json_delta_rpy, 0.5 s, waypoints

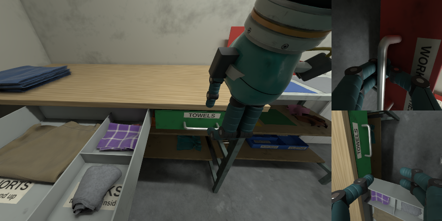R 389 -97 920, 42 3 -91, -91 -2 -42, 46, tips 0 -32 145, 12 31 146, -12 31 146. L 203 389 719, 79 -4 -62, 62 -3 79, 0, tips 0 1 142, 12 -2 144, -12 -2 144. Base. Head 0 33. Camera 197 0 1055, 84 0 -54, 0 -100 0

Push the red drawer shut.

{"right": {"position": {"x": 0.1, "y": 0.0, "z": 0.2}, "thumb": {"thumb_x": 0.0, "thumb_y": -0.4, "thumb_z": -0.1}, "index": {"index_x": 0.0, "index_y": -0.3, "index_z": -0.1}, "middle": {"middle_x": 0.0, "middle_y": 0.5, "middle_z": -0.1}}, "left": {"position": {"x": 35.2, "y": -1.3, "z": 0.2}, "rotation": {"roll": 0.0, "pitch": 0.0, "yaw": -0.1}, "thumb": {"thumb_x": 0.0, "thumb_y": -13.3, "thumb_z": -8.0}, "index": {"index_x": 0.0, "index_y": 10.1, "index_z": -4.8}, "middle": {"middle_x": 0.0, "middle_y": 10.1, "middle_z": -5.1}}, "base": {"forward": -0.1, "left": 0.0, "turn_left": 0.0}}
